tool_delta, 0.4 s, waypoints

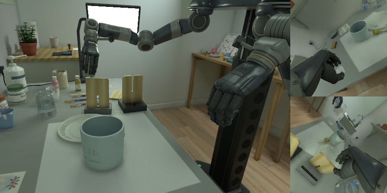R -236 243 894, -10 98 -19, 34 -15 -93, 20, tips 15 29 124, 21 64 125, 4 64 125, -13 65 122, -27 67 109. L 203 215 430, 0 100 0, 93 0 36, 29, tips 15 -25 124, 21 -69 125, 4 -69 125, -12 -70 122, -28 -72 109. Base. Camera 1196, 2 37 93, 100 -5 0

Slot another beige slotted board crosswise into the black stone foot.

R505498542500500500501t500500500i501500500m500500500r500500500l500500500 L500500500500500500501t500500500i500500500m500500500r500500500l500500500 B500500500
